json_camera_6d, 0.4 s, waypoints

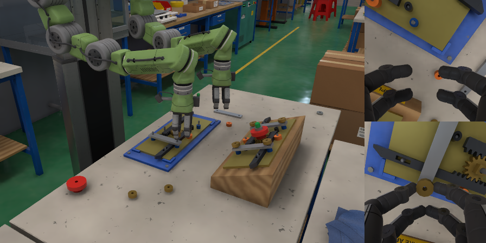R 1 40 1079, -1 89 45, 14 -44 89, 20, tips 19 -18 146, 18 18 146, -18 6 142, -18 -6 142. L 142 -57 1213, 0 89 45, 2 -45 89, 32, tips 18 24 130, 18 -24 130, -18 -25 130, -18 24 130. Base. Camera 598, 0 -89 -45
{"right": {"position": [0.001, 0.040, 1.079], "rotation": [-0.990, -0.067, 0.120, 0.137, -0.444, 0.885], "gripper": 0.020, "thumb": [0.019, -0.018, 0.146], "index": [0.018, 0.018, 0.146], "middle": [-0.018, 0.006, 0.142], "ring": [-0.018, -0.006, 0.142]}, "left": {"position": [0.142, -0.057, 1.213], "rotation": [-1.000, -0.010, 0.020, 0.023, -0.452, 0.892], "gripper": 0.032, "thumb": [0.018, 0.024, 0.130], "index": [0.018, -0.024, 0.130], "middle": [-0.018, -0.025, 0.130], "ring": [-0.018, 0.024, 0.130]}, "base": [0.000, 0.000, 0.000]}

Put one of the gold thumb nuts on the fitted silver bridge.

{"right": {"position": [0.000, 0.045, 1.083], "rotation": [-0.990, -0.067, 0.120, 0.137, -0.444, 0.885], "gripper": 0.005, "thumb": [0.019, -0.005, 0.142], "index": [0.018, 0.000, 0.139], "middle": [-0.018, 0.001, 0.140], "ring": [-0.018, -0.001, 0.140]}, "left": {"position": [0.142, -0.057, 1.212], "rotation": [-1.000, -0.010, 0.020, 0.023, -0.452, 0.892], "gripper": 0.032, "thumb": [0.018, 0.024, 0.130], "index": [0.018, -0.024, 0.130], "middle": [-0.018, -0.024, 0.130], "ring": [-0.018, 0.024, 0.130]}, "base": [0.000, 0.000, 0.000]}
